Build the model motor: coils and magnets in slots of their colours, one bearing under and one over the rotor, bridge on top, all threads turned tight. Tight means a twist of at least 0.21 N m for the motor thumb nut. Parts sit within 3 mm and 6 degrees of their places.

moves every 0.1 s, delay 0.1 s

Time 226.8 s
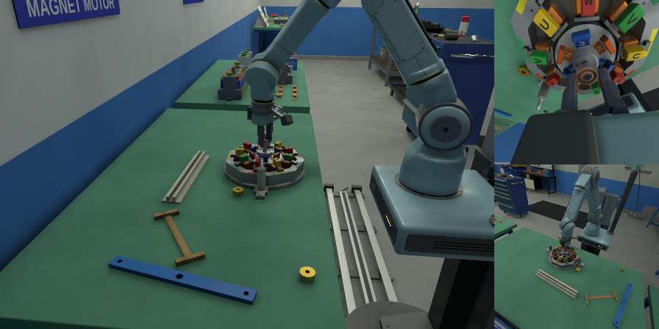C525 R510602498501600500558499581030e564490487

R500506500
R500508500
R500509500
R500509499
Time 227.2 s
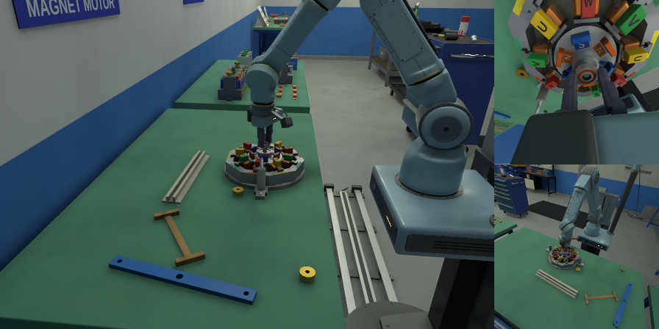C525 R510604499501600501558499581028e562491487

R500509499
R500509500
R500509500
R500509499
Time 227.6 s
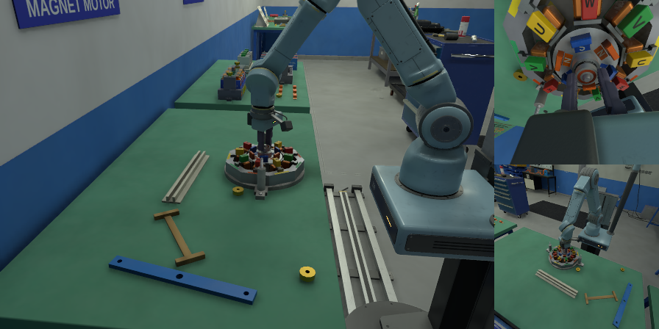C525 R510606499501600501558499581028e561492487

R500507499
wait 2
R500503500
R500502500499500500512
hold
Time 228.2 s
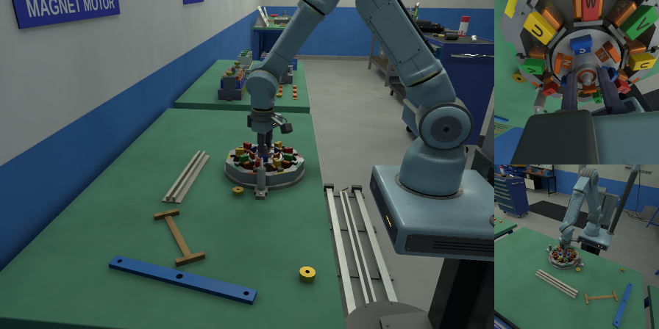C525 R510607499501600501558499581028e560492487

R500501499
hold
hold
R499496499
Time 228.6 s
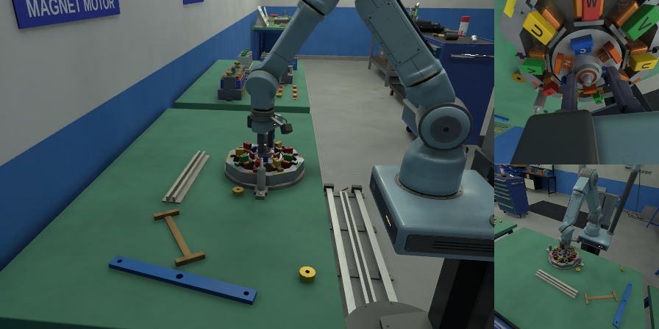C525 R510608498501600500558500581041e560493488

R499491498
R498484496
R497479493
R494483483500499500500
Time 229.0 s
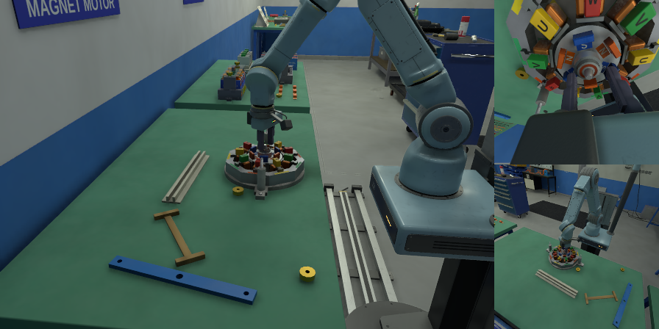C525 R510604498501600500558500581041e562491487

R490491472500498500500
R485497460500497500500
R482499451500496500500
R481500446500496500500
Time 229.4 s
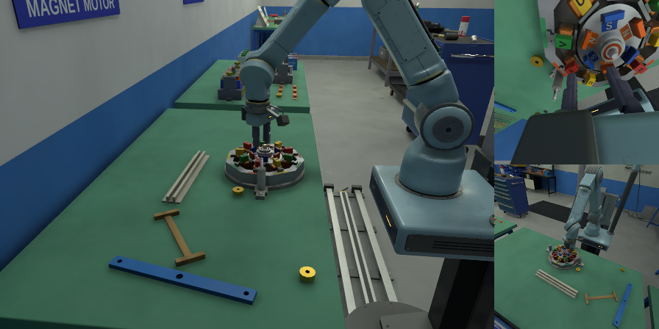C525 R505599486500600500556500583041e563489480

R480501444500496500500
R480500444500496500500
R479500444500495500500
R480500444499495501500
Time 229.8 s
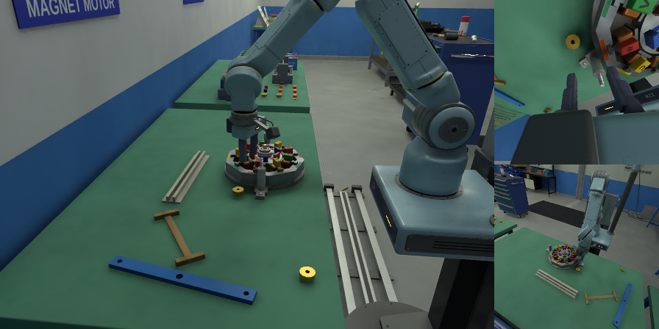C525 R496599462501600501551499586041e557493468

R480500445499496501500
R480500445500496500500
R479501444500496500500
R480501444499496500500
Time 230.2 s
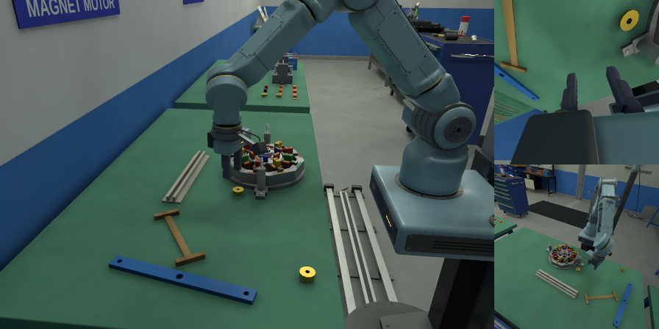C525 R488598440500600500546500589041e550499456

R480501445499496501500
R480505444500496501500
R480510444500496500500
R480520445499496500500
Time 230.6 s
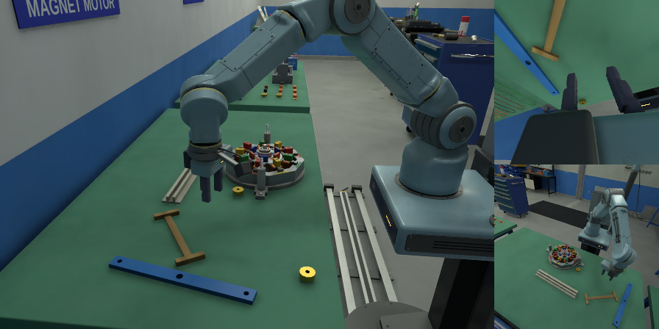C525 R478600413500600500539500592041e544510443

R480529446499496501500
R483533453500496501500
R486532460500497501500
R489525473499498500500
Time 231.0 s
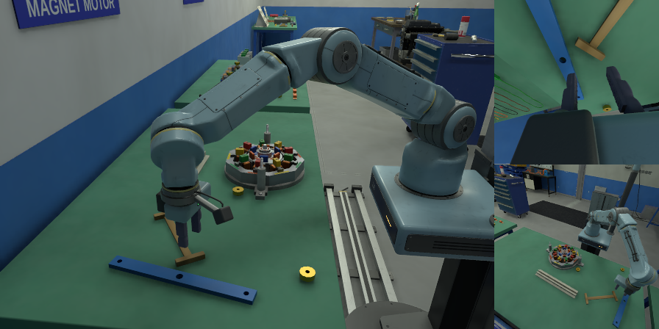C525 R469611389500600500534500594041e536531428

R493519483
R496510493500499501500
R499505498
hold
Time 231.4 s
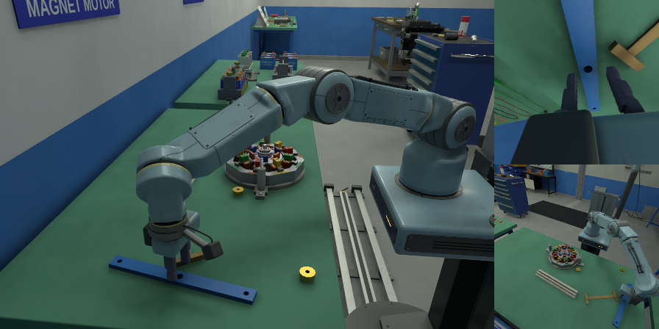C525 R466619381500600500532500595041e534545422

hold
hold
R501502500
R501505501
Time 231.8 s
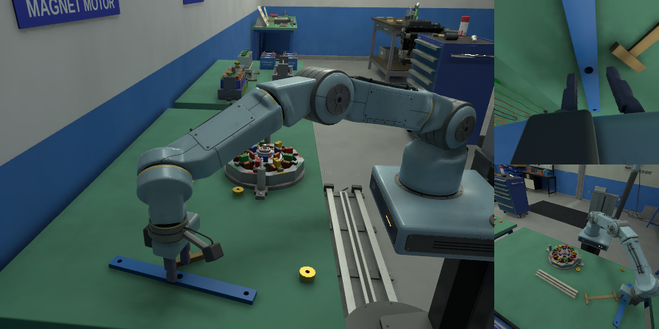C525 R466620381499600500531500595041e534545422

R501509501
R501511501
R501509501
R500505502500500500460
